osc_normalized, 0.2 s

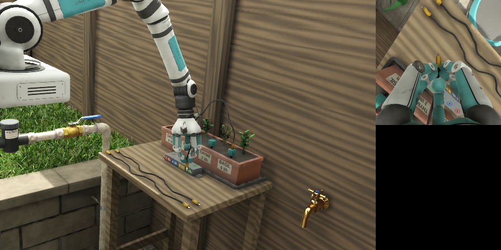R 606 -130 898, -4 -25 -97, 18 95 -25, 16, tips 0 -18 148, 17 -5 147, 8 4 143, 13 -17 93, -5 -6 143. Camera -270 -1042 1432, 65 69 -31, 75 -66 10

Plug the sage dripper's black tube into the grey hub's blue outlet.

[0.011, 0.074, 0.053, 0.081, -0.155, -0.123, 0.80, 0.000, 0.000, 0.000, 0.000, 0.000, 0.000, 0.000, 0.000, 0.000, 0.000, 0.000, 0.000, 0.000, 0.000, 0.000]
